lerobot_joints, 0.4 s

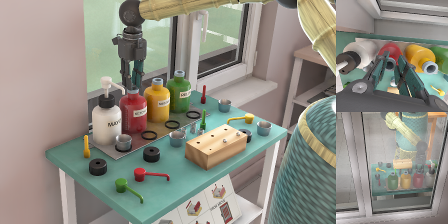R joints 126 6 48 73 -42 -72 45, 852 57 173, 0 0 -100, 0 -100 0, 25. Torso joints 454. Camera -298 719 751, 72 -51 -46, -56 -83 5
{"j1.pos": 126.1, "j2.pos": 6.4, "j3.pos": 47.5, "j4.pos": 73.4, "j5.pos": -42.5, "j6.pos": -71.9, "j7.pos": 45.0, "grip.pos": 22, "t1.pos": 453.7}

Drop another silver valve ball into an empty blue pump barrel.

{"j1.pos": 127.4, "j2.pos": 7.6, "j3.pos": 48.0, "j4.pos": 75.7, "j5.pos": -42.7, "j6.pos": -71.9, "j7.pos": 45.8, "grip.pos": 22, "t1.pos": 454.0}
